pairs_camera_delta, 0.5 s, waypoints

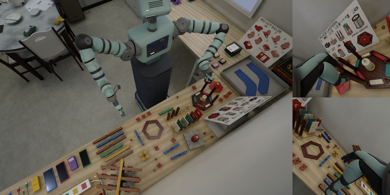R -183 87 1052, 4 44 90, 51 76 -40, 81, tips 13 -10 103, 18 89 104, 3 90 105. L 513 -128 1234, 5 45 89, -86 -44 27, 7, tips 13 -25 104, 13 -52 106, 6 -37 54. Base. Camera 2052, -4 -44 -90

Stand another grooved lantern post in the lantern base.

R: position x=+0 y=+0 z=+0 | L: position x=+1 y=+4 z=+9 rotation rx=-0.6 ry=+1.0 rz=+1.3 grip=-7 thumb thumb_x=+0 thumb_y=-6 thumb_z=-1 index index_x=+1 index_y=+6 index_z=-2 middle middle_x=+0 middle_y=+0 middle_z=+0 | base forward=+0 left=+0 turn_left=+0.0
